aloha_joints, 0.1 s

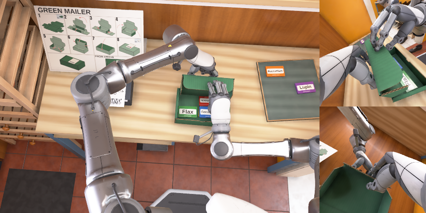R joints 43 31 -90 106 -58 -89 110, 580 -10 200, 88 12 -46, 46 -1 89, 21, tips 14 22 135, 25 59 137, 6 60 135, -11 60 133. L joints 69 37 -69 85 105 -60 -34, 634 24 150, -17 1 -99, -2 100 1, 19, tips 16 -27 122, 17 -75 123, 7 -47 81, -11 -44 71. Torso joints 819. Base. Camera 128 144 1246, 33 3 -94, 7 -100 -1
[1.196, 0.649, -1.199, 1.490, 1.835, -1.041, -0.602, 0.18, 0.016, -0.027, 0.122, 0.017, -0.075, 0.123, 0.007, -0.047, 0.081, -0.011, -0.044, 0.071, 0.758, 0.548, -1.570, 1.850, -1.005, -1.549, 1.924, 0.20, 0.014, 0.022, 0.135, 0.025, 0.059, 0.137, 0.006, 0.060, 0.135, -0.011, 0.060, 0.133, 0.819, 0.000, 0.000, 0.000]

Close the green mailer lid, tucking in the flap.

[1.196, 0.649, -1.199, 1.489, 1.835, -1.041, -0.602, 0.18, 0.016, -0.027, 0.122, 0.017, -0.076, 0.123, 0.006, -0.047, 0.080, -0.011, -0.044, 0.072, 0.757, 0.547, -1.570, 1.846, -1.000, -1.546, 1.925, 0.31, 0.012, 0.008, 0.135, 0.025, 0.057, 0.137, 0.006, 0.058, 0.135, -0.011, 0.058, 0.133, 0.819, 0.000, 0.000, 0.000]
